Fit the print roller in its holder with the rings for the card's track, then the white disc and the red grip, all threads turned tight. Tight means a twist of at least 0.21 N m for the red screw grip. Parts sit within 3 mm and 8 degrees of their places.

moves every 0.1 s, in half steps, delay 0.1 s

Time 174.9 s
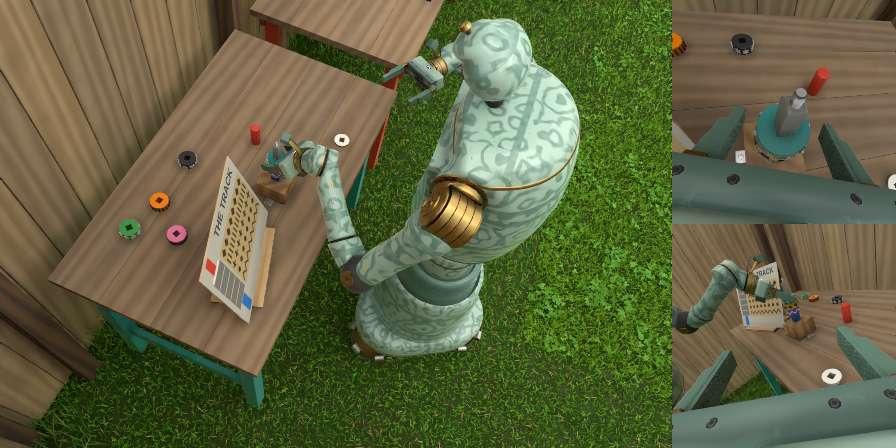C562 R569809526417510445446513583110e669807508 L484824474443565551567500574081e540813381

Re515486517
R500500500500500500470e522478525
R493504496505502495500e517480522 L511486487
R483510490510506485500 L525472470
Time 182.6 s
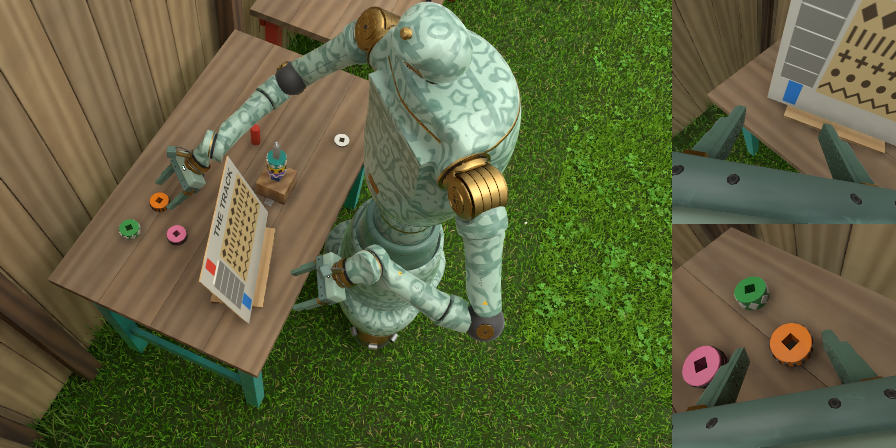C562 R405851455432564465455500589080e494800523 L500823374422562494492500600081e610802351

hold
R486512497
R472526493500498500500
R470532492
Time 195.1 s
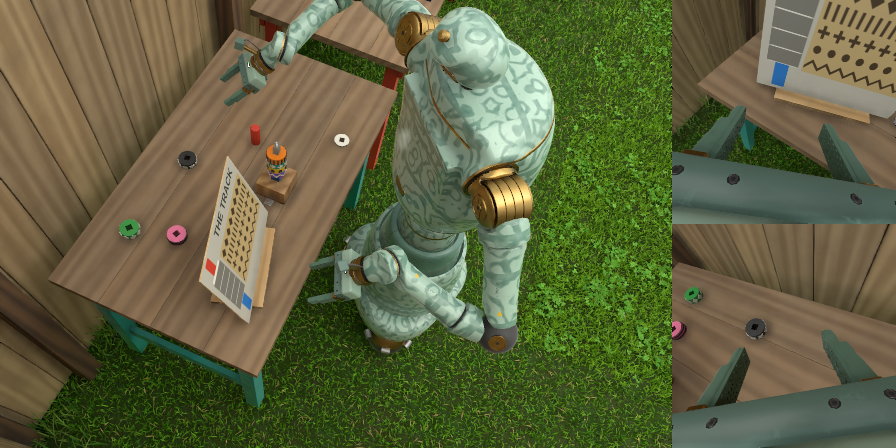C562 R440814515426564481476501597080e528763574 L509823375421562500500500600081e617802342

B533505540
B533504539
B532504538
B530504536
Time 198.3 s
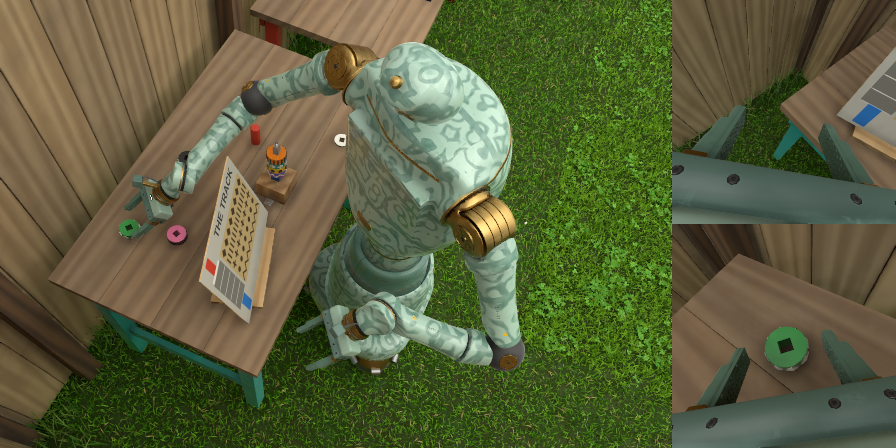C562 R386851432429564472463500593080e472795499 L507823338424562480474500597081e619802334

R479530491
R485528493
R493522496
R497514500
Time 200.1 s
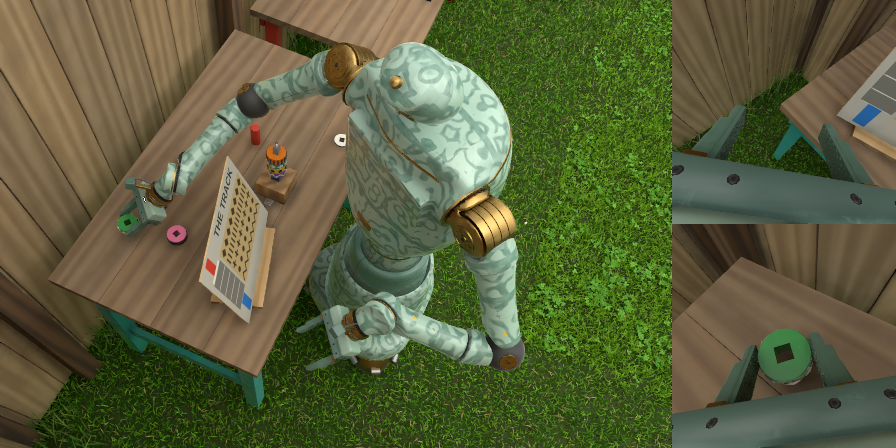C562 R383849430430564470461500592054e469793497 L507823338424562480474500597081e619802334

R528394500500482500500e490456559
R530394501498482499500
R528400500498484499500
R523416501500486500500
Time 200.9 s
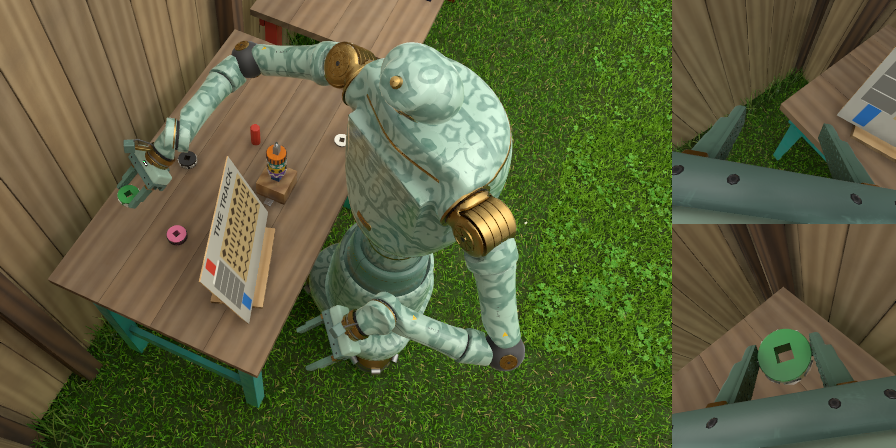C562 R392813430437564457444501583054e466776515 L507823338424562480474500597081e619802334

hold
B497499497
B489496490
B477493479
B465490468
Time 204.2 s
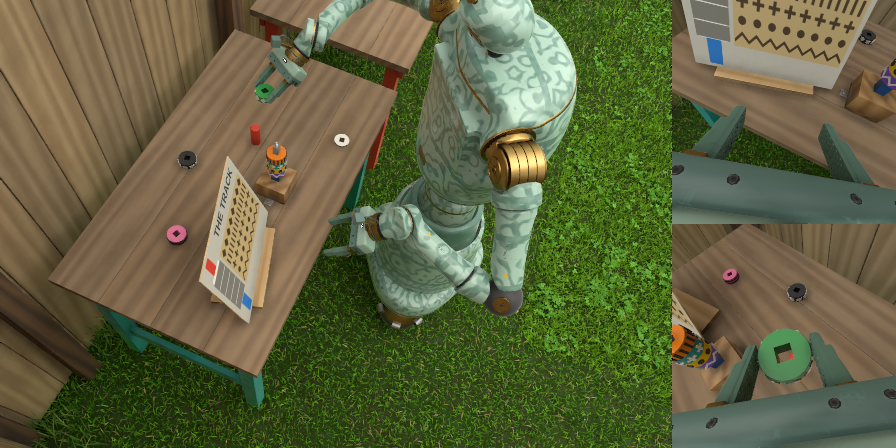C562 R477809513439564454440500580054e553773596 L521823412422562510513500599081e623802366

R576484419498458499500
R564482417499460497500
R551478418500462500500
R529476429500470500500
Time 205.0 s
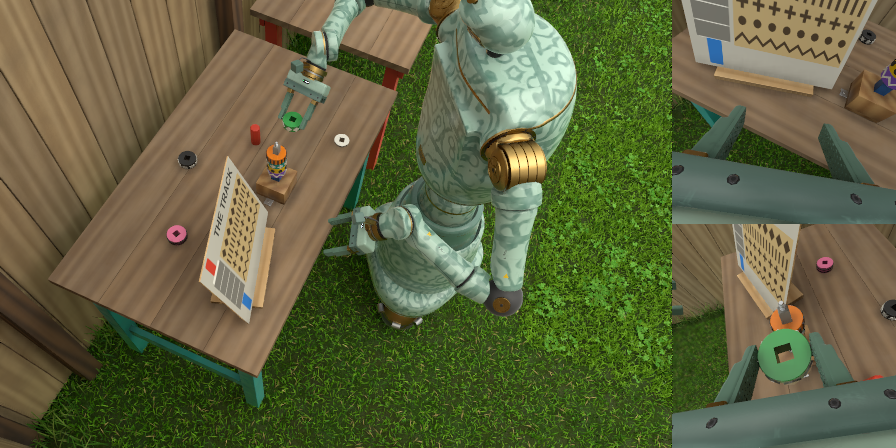C562 R493803485463564433413500549054e544775587 L521823412422562510513500599081e623802366

hold
R486486479
R470476455
R459478439e455514436
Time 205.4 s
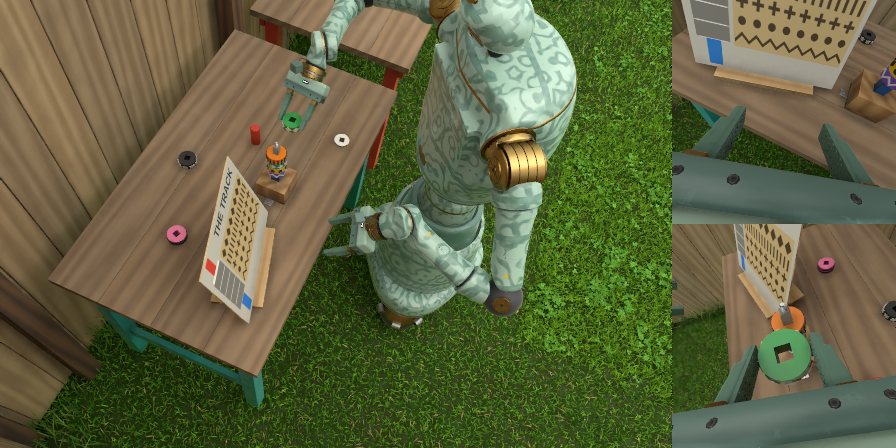C562 R491801483463564433413500548054e540775583 L521823412422562510513500599081e623802366

R459488439
R469496452
R481504469
R490512484
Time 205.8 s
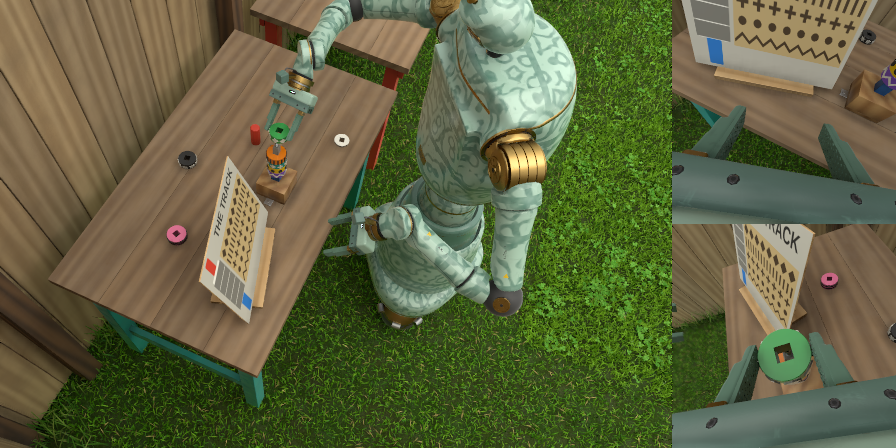C562 R484799472463565433413500548054e535777573 L521823412422562510513500599081e623802366

R497518495
R500524500
R502526501
R502528501
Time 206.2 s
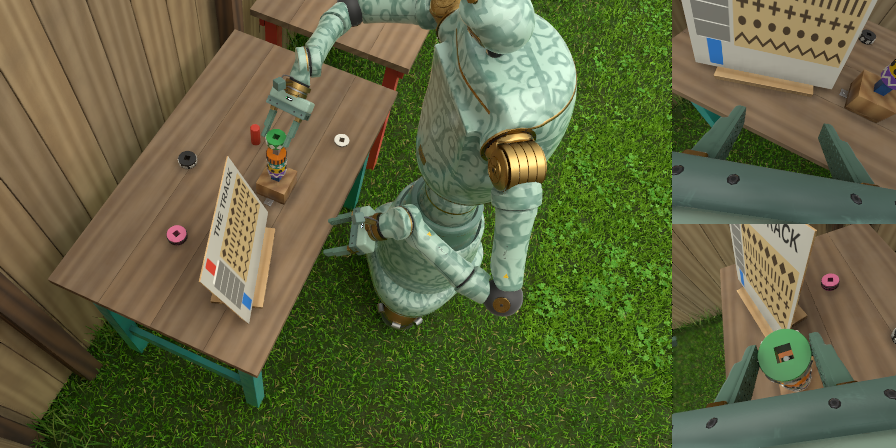C562 R483803470463564433413500549054e535780571 L521823412422562510513500599081e623802366

R500528500
R500528500
R502528501
R502522501
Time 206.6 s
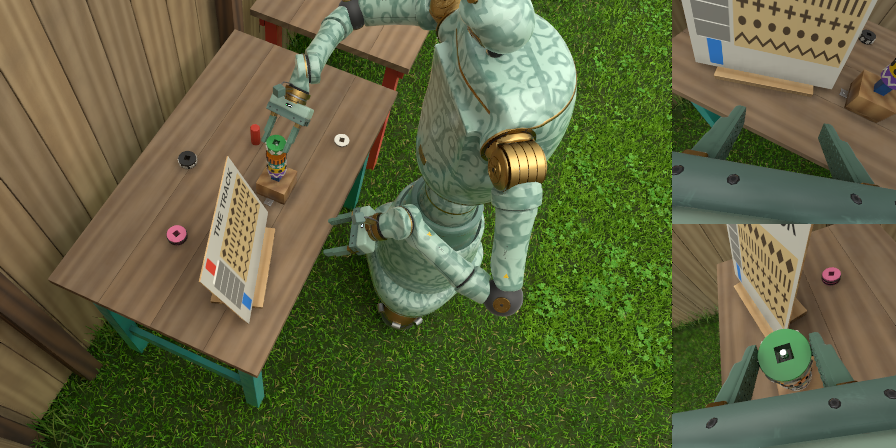C562 R483809470463564433413500549054e536782571 L521823412422562510513500599081e623802366

R502516501
R500510500
R500504500500500500526
hold
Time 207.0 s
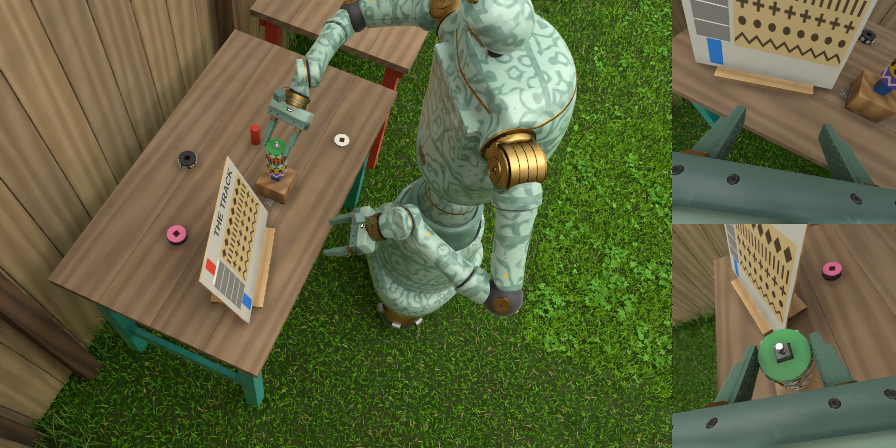C562 R483813470463564433413500549054e537784571 L521823412422562510513500599081e623802366

hold
hold
hold
hold
R515496519499502502500
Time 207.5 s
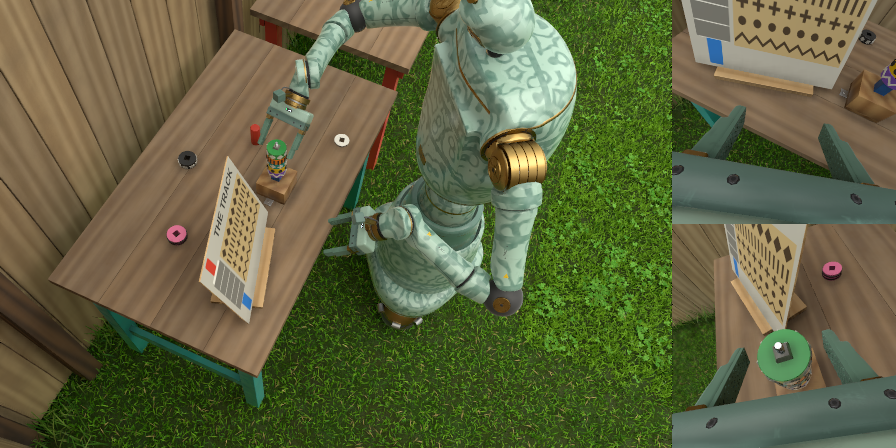C562 R483813470463564433413500549080e537784571 L521823412422562510513500599081e623802366

R532494539499504502497
R551510558497510501500
R564532564498514499500
R569552566498516499500
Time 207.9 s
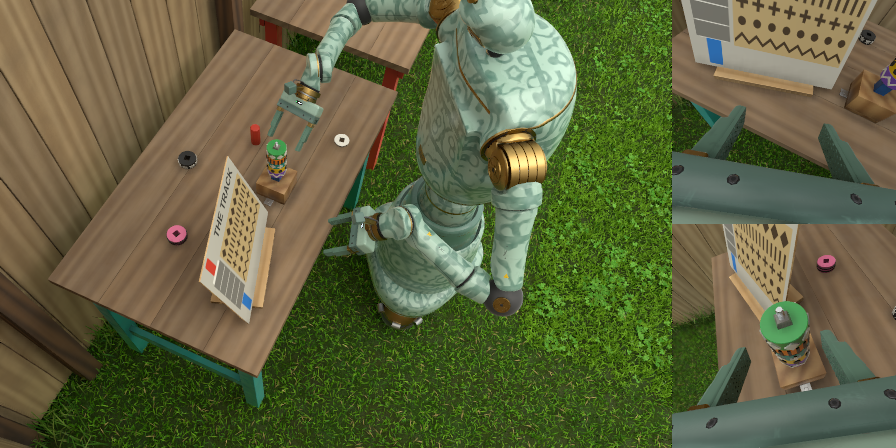C562 R492815481458563435416500554077e546784582 L521823412422562510513500599081e623802366

R572558565497516501500
R573562563499516502500e586520552
R572562563500516500500e588516547
R573564561500516500500
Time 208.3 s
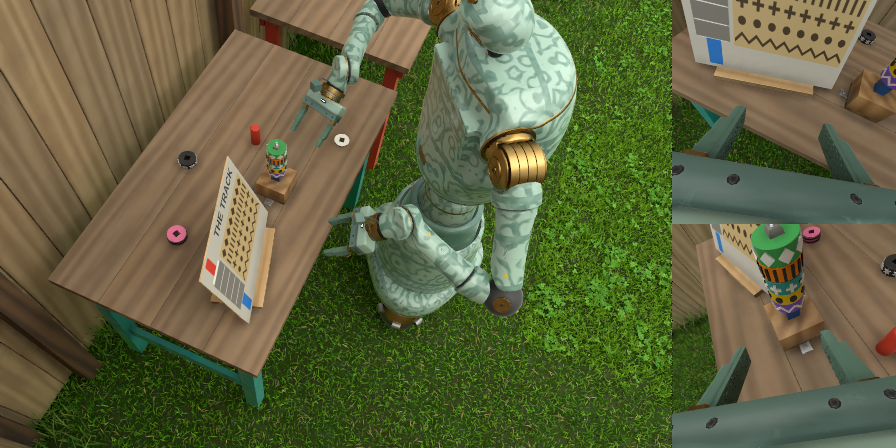C562 R507828494450563440423500564077e563788593 L521823412422562510513500599081e623802366

R573562561500516500500
R574560563500516500500
R576558566500516500500
R576556564503514499500
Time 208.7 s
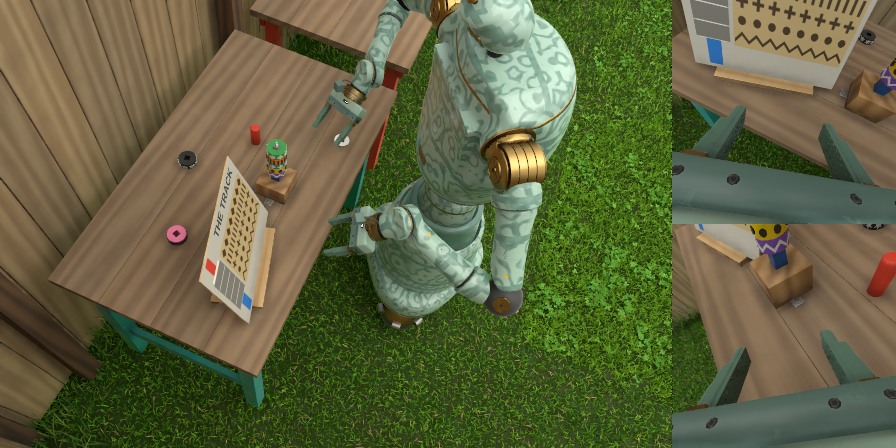C562 R520839506445563445429500571077e576787599 L521823412422562510513500599081e623802366

R573552561503514499500
R558544554501512498500
R544534541501510498500
R524520522
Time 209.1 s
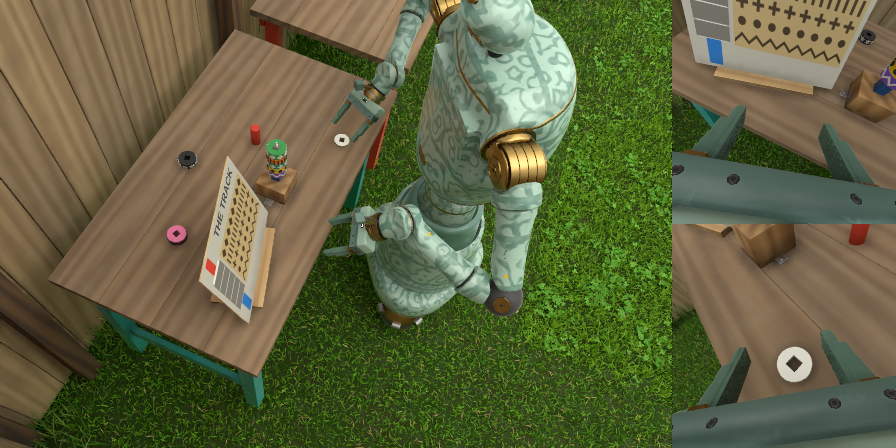C562 R534849518441564450436500577077e592783604 L521823412422562510513500599081e623802366

hold
hold
hold
R489516494
R480532490
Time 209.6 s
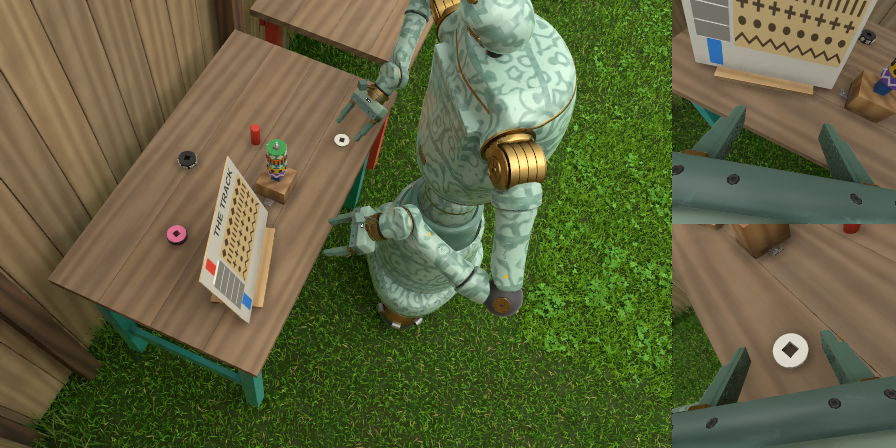C562 R536851519440564452437500578077e595784604 L521823412422562510513500599081e623802366

R480538490501500498500
R488536492
R495528496
R498516499e509514490
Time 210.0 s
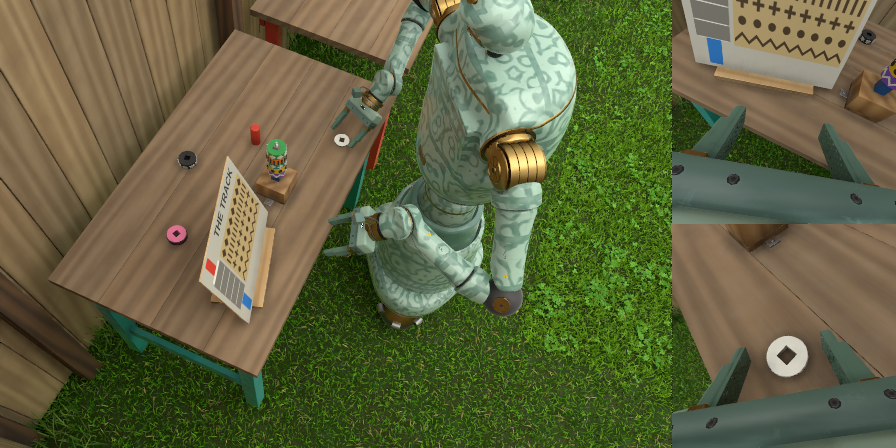C562 R532859517441565452437500578077e594790600 L521823412422562510513500599081e623802366

R498506499e508506494
R500502500e503502497
hold
R502500501500500500460
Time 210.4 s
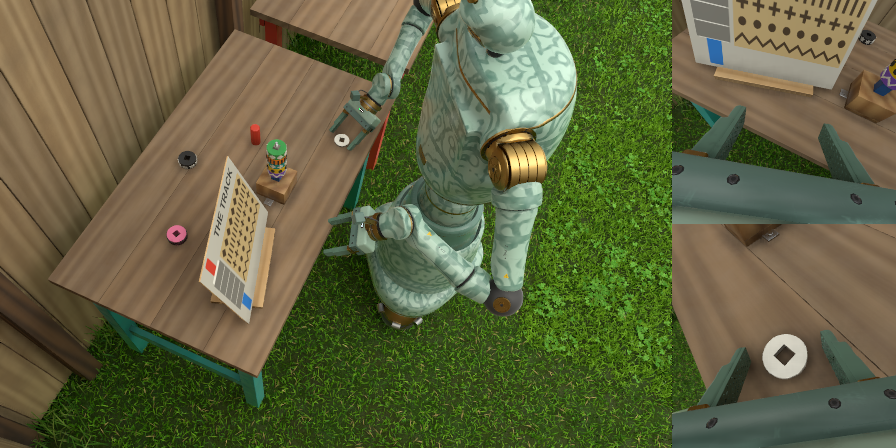C562 R532860517441565452437500578077e595790599 L521823412422562510513500599081e623802366

R500500500500500500460
R500500500500500500460
hold
hold
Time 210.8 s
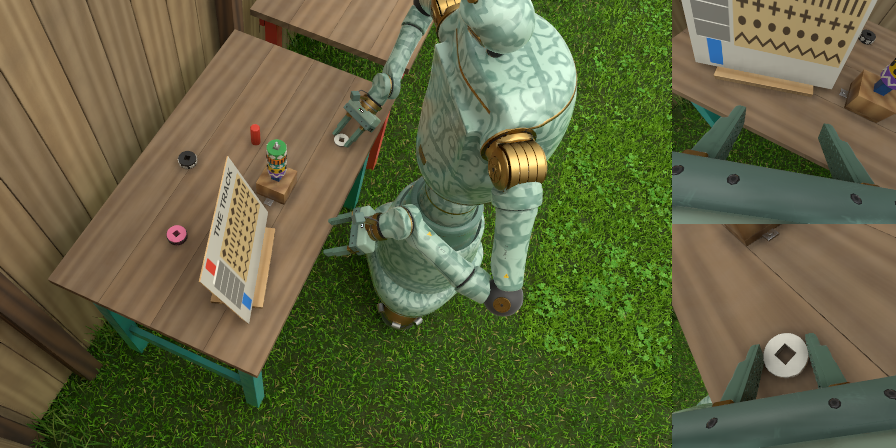C562 R532861517441565452437500578047e595791599 L521823412422562510513500599081e623802366

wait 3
R495476494500502500500
R487448488
R472428475500506500500
R460422462500508500500
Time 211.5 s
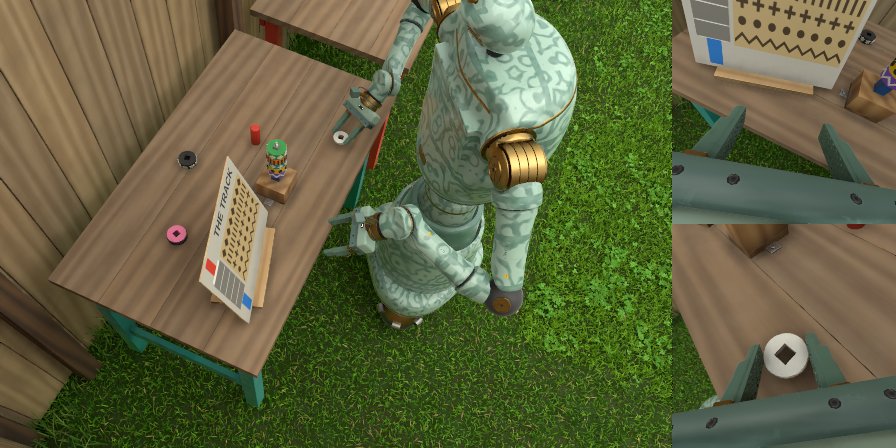C562 R529852515440565453439500579047e591789601 L521823412422562510513500599081e623802366

R452420451500510500500
R450422445500510500500
R449424442499510502500
R447426441499508502500
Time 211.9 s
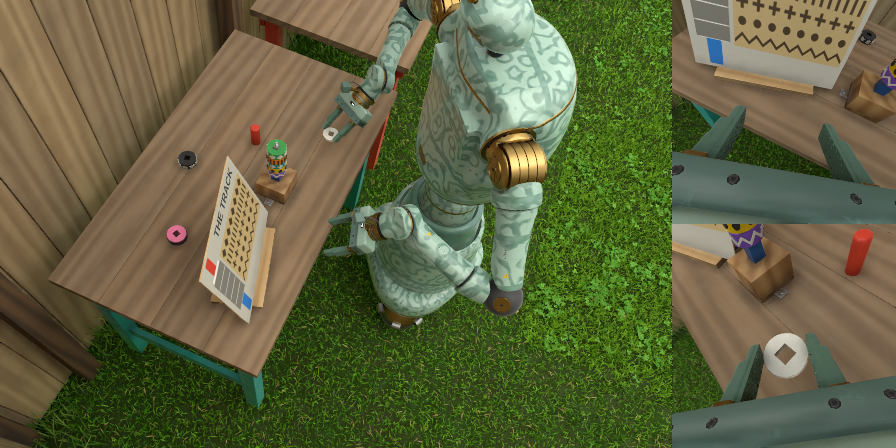C562 R519836504436564458445500584047e582796593 L521823412422562510513500599081e623802366

R449426442500508500500
R449426442502506501500e442550419
R451424443502506501500e438544411
R451424443e435532408
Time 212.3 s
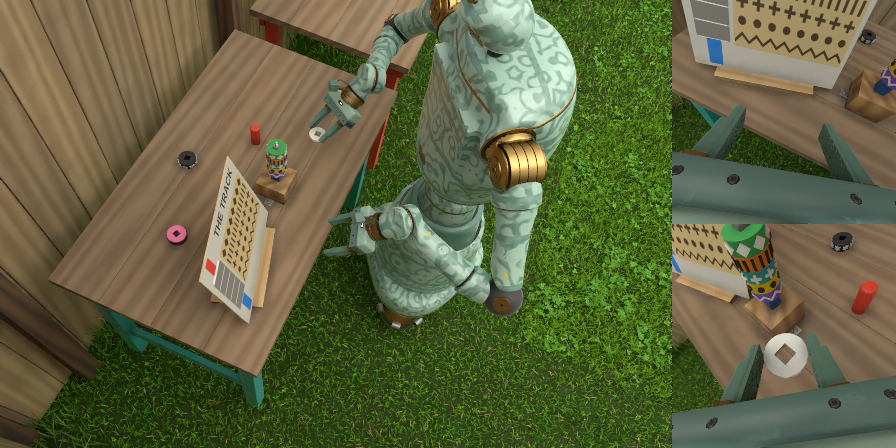C562 R508820492434565461449500586047e570806577 L521823412422562510513500599081e623802366

R452424445499504502500
R453428450
R461442458
R469458471
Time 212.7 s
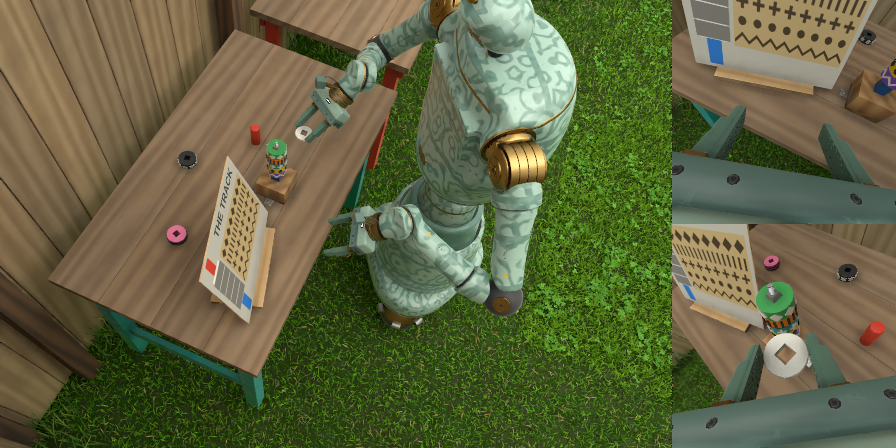C562 R500807482433564462451500587047e559808563 L521823412422562510513500599081e623802366

R484476484
hold
R500498500
hold
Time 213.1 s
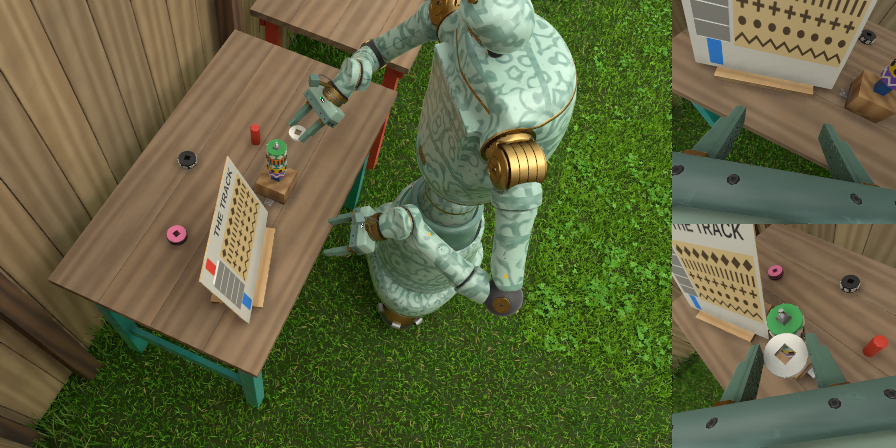C562 R497803479433564462451500587047e554807557 L521823412422562510513500599081e623802366

R496500499
R480494490
R460486479
R448486473
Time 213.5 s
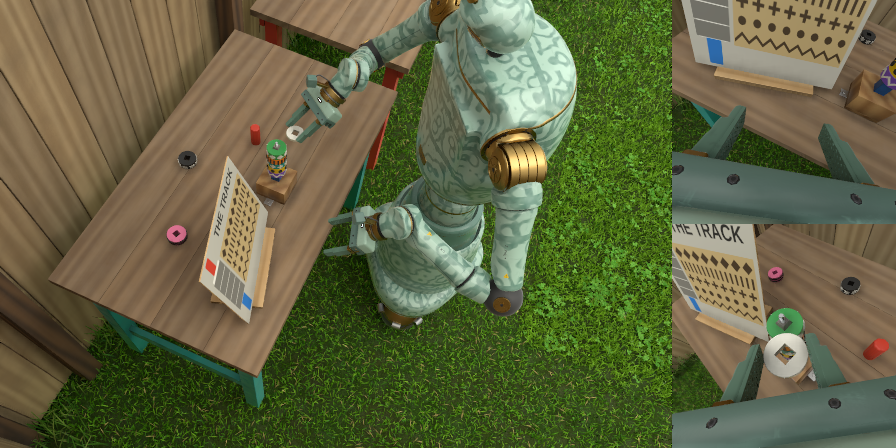C562 R493802477433564462451500587047e550806554 L521823412422562510513500599081e623802366

R446492471500502500500
R457500476e480492471
R473506485
R487512494
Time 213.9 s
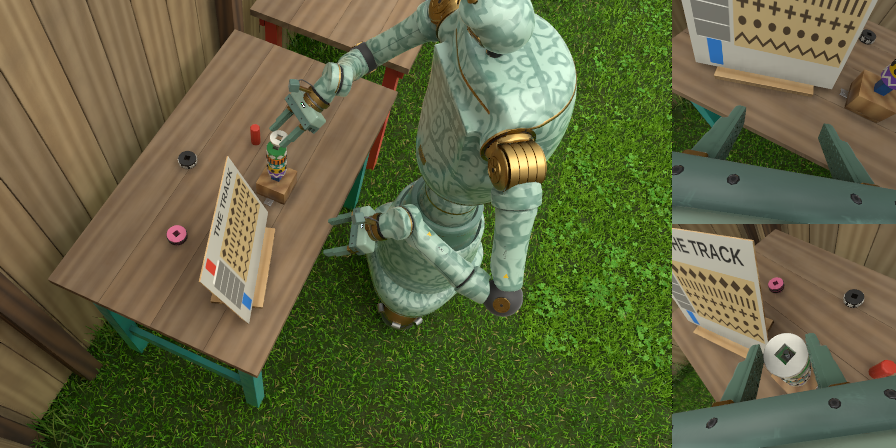C562 R483802472433565463452500588047e546804549 L521823412422562510513500599081e623802366

R496518499
R500522500
R500520500
R500518500
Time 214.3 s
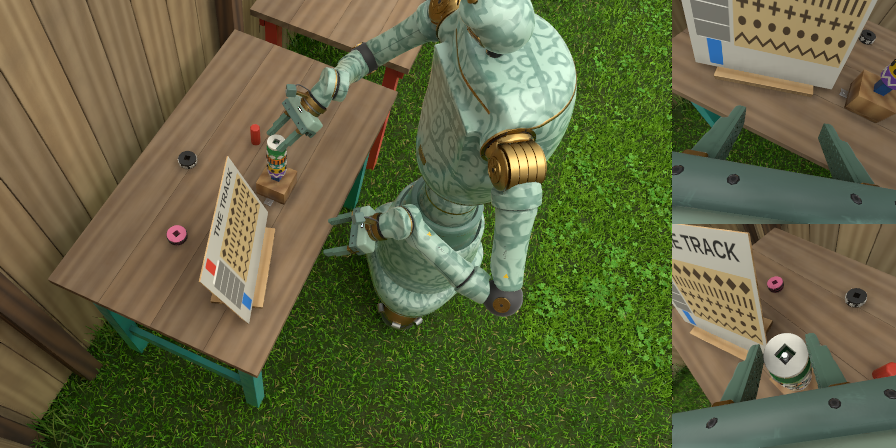C562 R483806472433564463452500588047e547804550 L521823412422562510513500599081e623802366

R502518501
R502514501
R502512501
R500508500
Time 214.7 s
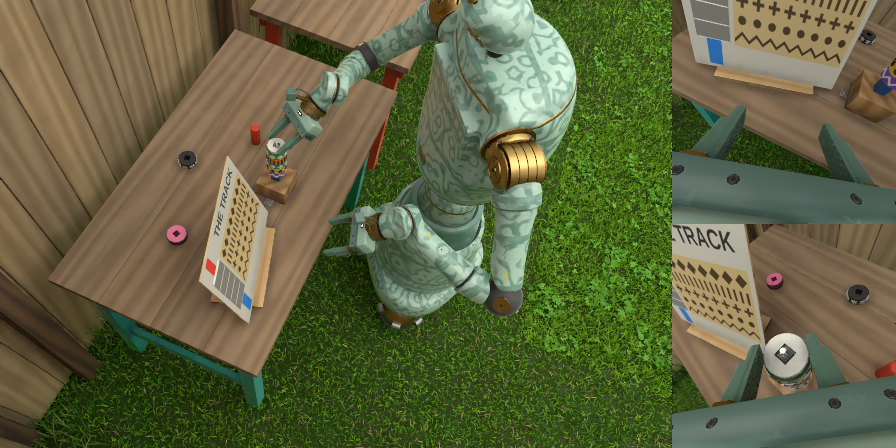C562 R483809471433564463452501588047e548805551 L521823412422562510513500599081e623802366

R499506502500500500531
hold
hold
hold
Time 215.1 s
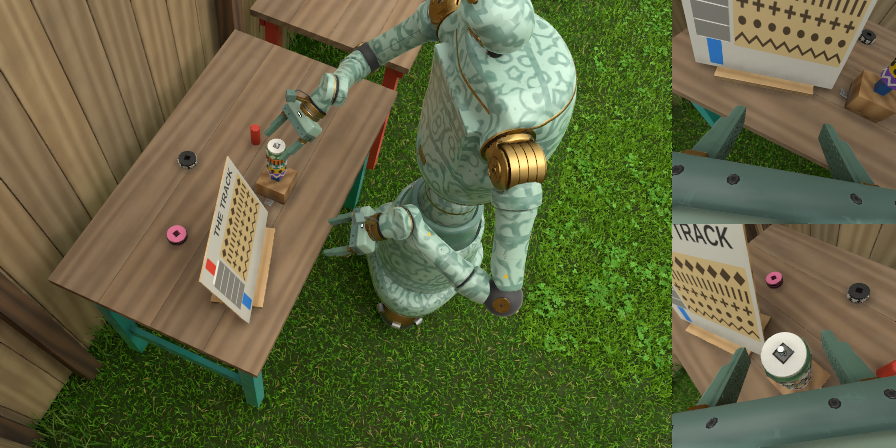C562 R483810472433564463452501588078e548805551 L521823412422562510513500599081e623802366

hold
hold
hold
R516486516501498498478
R527474534501494498500
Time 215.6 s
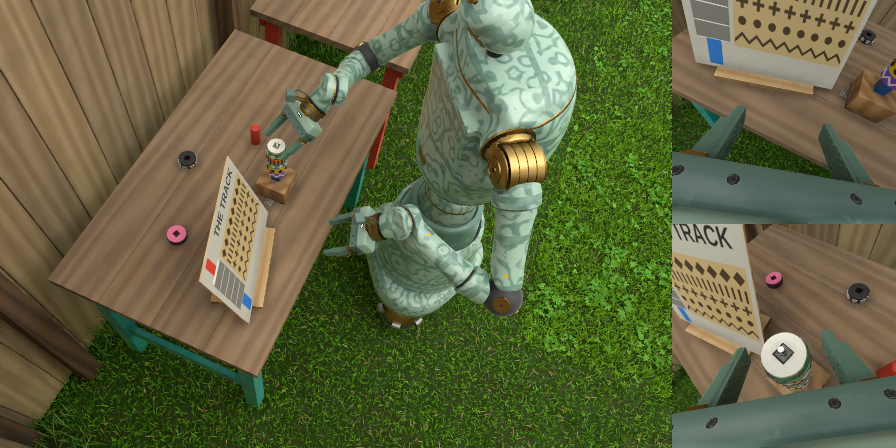C562 R483810472433564463452501588077e548805552 L521823412422562510513500599081e623802366

R524478556502488494500e507488557
R513492573506482489500e506476575
R494512586510478482500e500460586
R479526592512478474500e496450580
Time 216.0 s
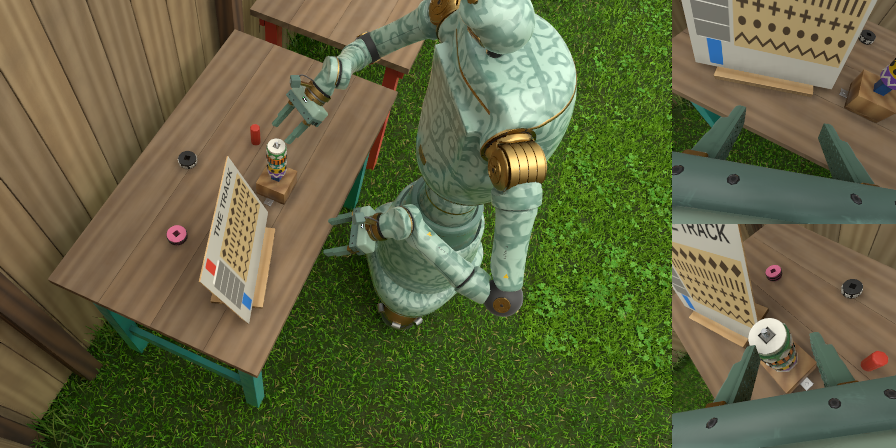C562 R487806484441569458443501582056e549800566 L521823412422562510513500599081e623802366

R470538587515482471500e488452559
R467542578518486470500e479458533
R466546567520492469500e472466508
R465546556521496467500
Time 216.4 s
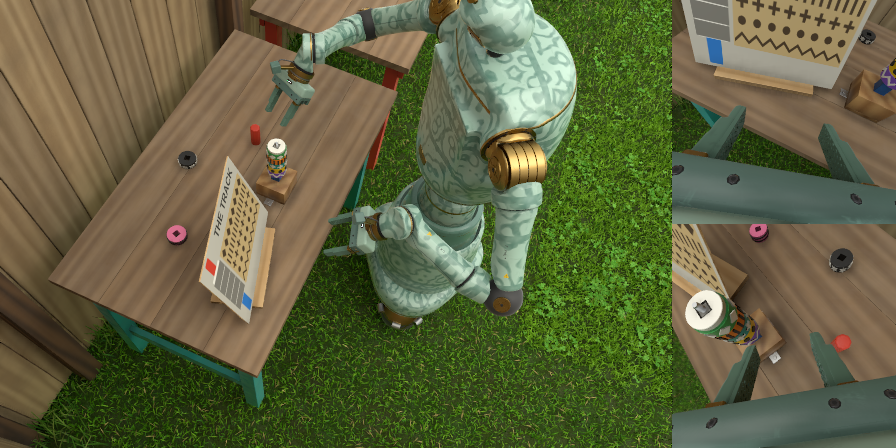C562 R480814501461583461435505575056e546791575 L521823412422562510513500599081e623802366

R470546547522500469500
R472546542526502470500
R474546536527506473500
R474548530527508473500
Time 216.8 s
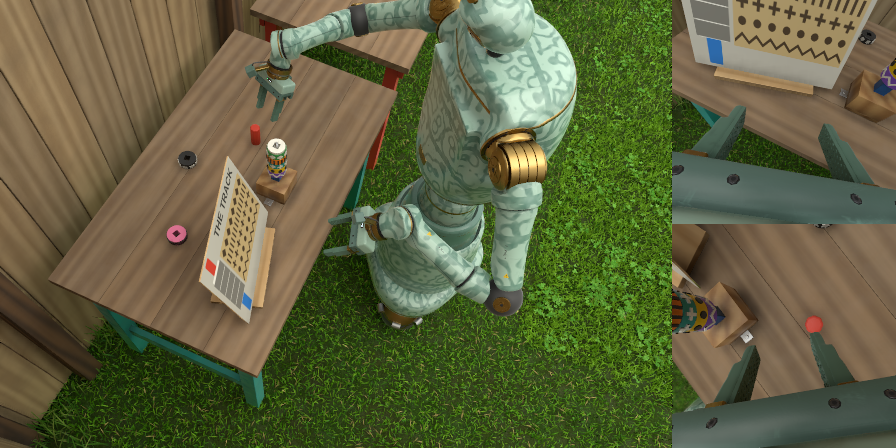C562 R474824511482595475436508577056e538787568 L521823412422562510513500599081e623802366

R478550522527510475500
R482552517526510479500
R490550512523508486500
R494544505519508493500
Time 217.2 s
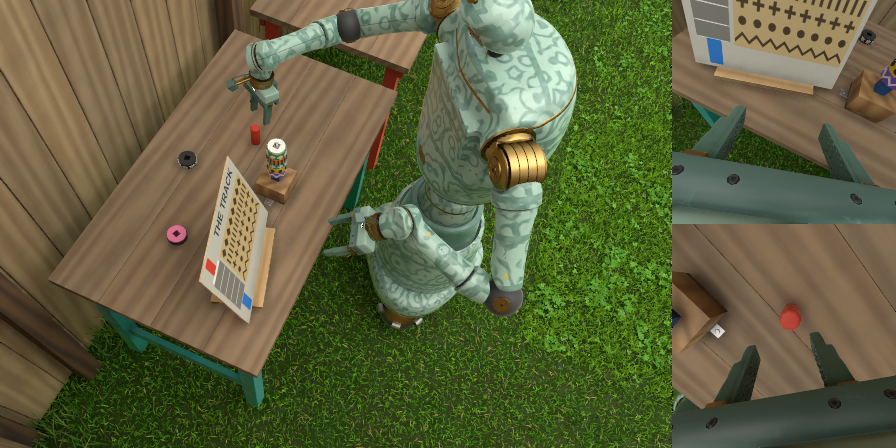C562 R470835515498600493442504582056e531784557 L521823412422562510513500599081e623802366

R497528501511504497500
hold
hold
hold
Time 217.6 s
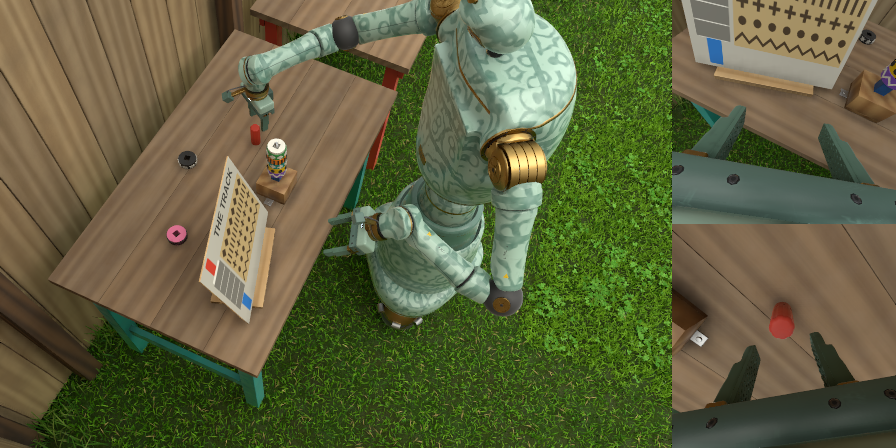C562 R469840516501600500444500583056e531785554 L521823412422562510513500599081e623802366

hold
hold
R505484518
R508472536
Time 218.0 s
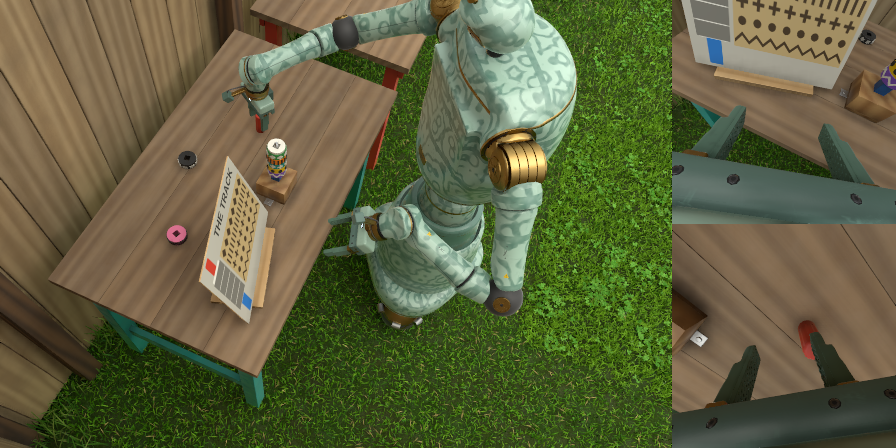C562 R470840516500600500444500583056e531785555 L521823412422562510513500599081e623802366

R510472543
R509488538
R505512525
R503530511
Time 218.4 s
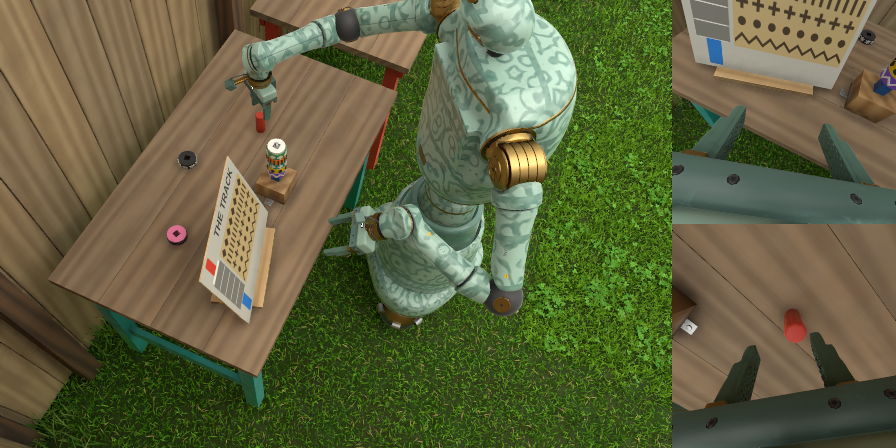C562 R471836524500600500444500583056e533784562 L521823412422562510513500599081e623802366

R501526504
hold
hold
hold
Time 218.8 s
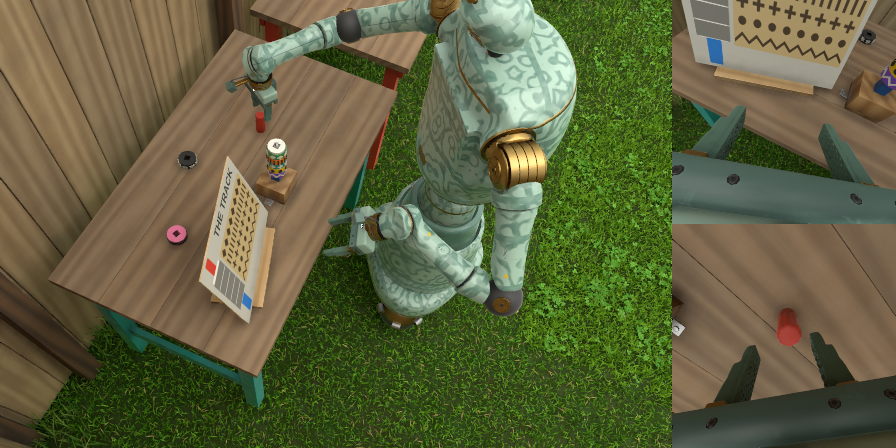C562 R471840525500600500444500583056e533785561 L521823412422562510513500599081e623802366

hold
R497514501
R494532505
R494546505
R495552503499500502500
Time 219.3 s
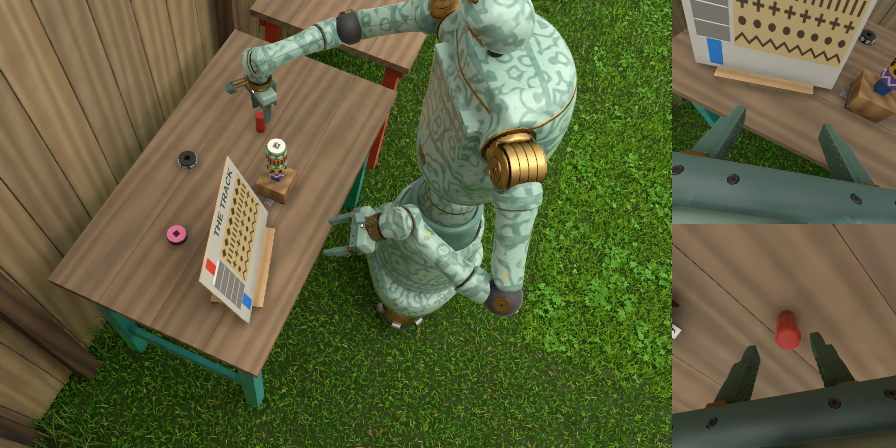C562 R470845526501600500444500583056e534787559 L521823412422562510513500599081e623802366

R497550503
R499544502
R500530500
R500518500500502500460
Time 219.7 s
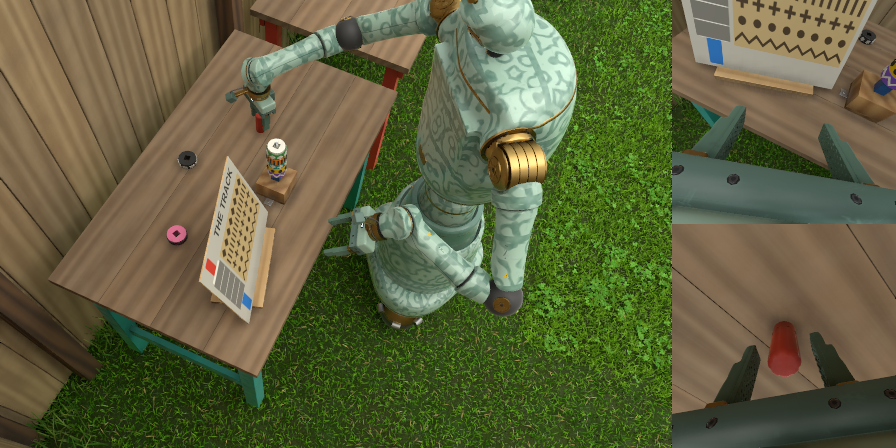C562 R470855526500600500444500583056e535789556 L521823412422562510513500599081e623802366

R500508500
hold
hold
hold
